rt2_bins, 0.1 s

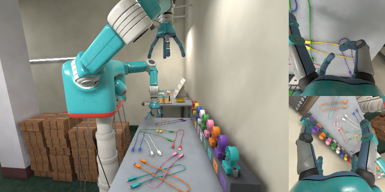R 383 -229 511, 0 0 -100, 0 100 0, 126, tips 0 -73 123, 72 0 123, 0 72 123, -72 0 123. L 330 221 76, 0 0 -100, -70 71 0, 20, tips 0 16 111, 96 0 108, 0 -17 112, -92 0 112. Base. Camera 318 -886 465, -6 98 -19, 100 5 -5

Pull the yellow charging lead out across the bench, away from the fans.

0 128 128 128 128 128 128 0 128 128 128 128 128 128 128 128 128 128 128 128 139 144 127 128 128 124 227 128 126 126 128 128 128 128 132 125 128 128 128 128 128 128
